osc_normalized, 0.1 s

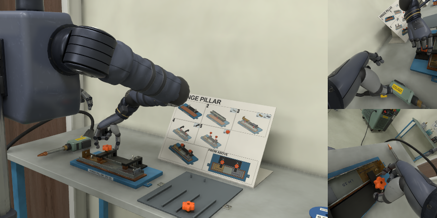R 411 121 69, 0 -1 -100, -57 82 0, 39, tips 15 10 124, 15 84 125, 6 43 74, -10 40 66, -22 40 59. L 448 347 170, 10 -27 -96, -78 57 -24, 74, tips 15 -2 125, 23 -91 125, 7 -91 125, -10 -40 66, -22 -39 59. Base. Camera -451 -894 535, 74 63 -23, 65 -76 3

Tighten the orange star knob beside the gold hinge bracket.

[-0.001, 0.003, -0.003, 0.007, -0.003, 0.166, 0.30, 0.000, 0.016, 0.000, 0.000, -0.016, 0.000, 0.000, 0.000, 0.000, 0.000, 0.000, 0.000, 0.000, 0.000, 0.000, 0.000, 0.000, 0.000, 0.000, 0.000, 0.000, -0.55, 0.000, 0.000, 0.000, 0.000, 0.000, 0.000, 0.000, 0.000, 0.000, 0.000, 0.000, 0.000, 0.000, 0.000, 0.000, 0.000, 0.000, 0.000]
